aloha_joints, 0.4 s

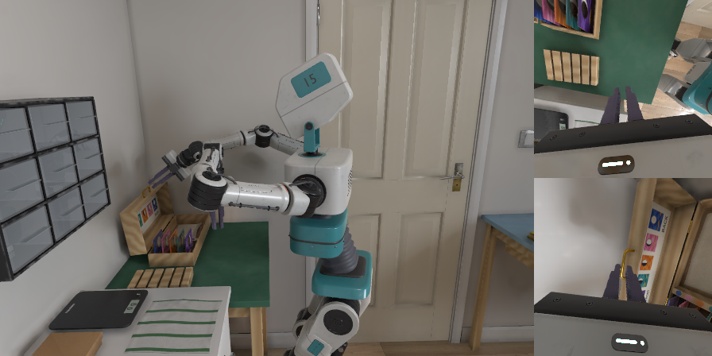R joints 113 5 -119 58 -100 39 -38, 775 -17 291, 81 16 -57, -54 -19 -82, 14. L joints 113 51 -92 120 111 -96 18, 365 195 226, 1 0 -100, -78 -62 0, 14. Torso joints 336. Base. Camera -164 1205 700, 31 -91 -27, -95 -31 -3
[1.979, 0.887, -1.610, 2.092, 1.930, -1.677, 0.318, 0.11, 1.968, 0.093, -2.084, 1.007, -1.746, 0.687, -0.662, 0.11, 0.336, 0.000, 0.000, 0.000]

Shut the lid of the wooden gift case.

[1.979, 0.886, -1.610, 2.092, 1.930, -1.677, 0.318, 0.11, 1.869, 0.018, -2.054, 0.801, -1.687, 0.667, -0.797, 0.19, 0.336, 0.000, 0.000, 0.000]
